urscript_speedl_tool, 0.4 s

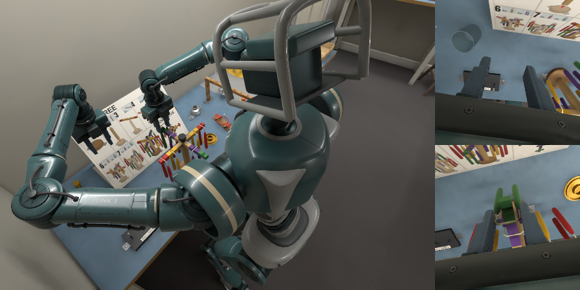R -232 650 650, 0 100 1, 62 -1 79, 33. L -408 595 510, 0 100 0, 70 -1 71, 46. Base. Camera 851, -2 76 65, 100 3 0

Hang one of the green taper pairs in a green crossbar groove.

speedl(in_tool([0.001, -0.003, 0.066, 0.00, 0.00, 0.00]), a=5) # right
rq_move(184) # right
speedl(in_tool([0.000, 0.000, 0.000, 0.00, 0.00, 0.00]), a=5) # left
rq_move(149) # left
set_base([0.000, 0.000, 0.000])
